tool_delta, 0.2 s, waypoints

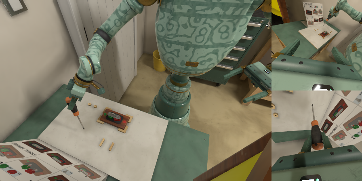R -285 498 362, -53 80 -28, 13 -24 -96, 33. L 388 403 368, -90 39 -21, -24 -5 97, 110. Base. Camera 709, -1 75 66, 100 1 0

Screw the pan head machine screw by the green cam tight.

R516513511506499470494 L500500500
